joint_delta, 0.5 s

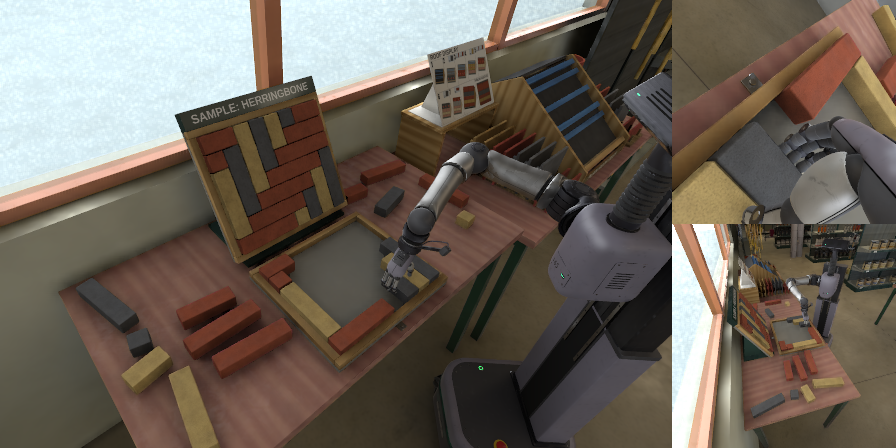R joints 98 40 74 100 -92 -59 17, 497 -50 855, -21 -21 -96, 68 67 -30, 54, tips 13 6 104, 17 73 105, 3 73 105, -11 74 102. Torso joints 716. Base. Camera 707 700 1720, -1 -75 -66, -100 -3 6

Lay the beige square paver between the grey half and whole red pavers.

R513540531536496508498520t500490500i500510500m500510500r500508500 B500500500
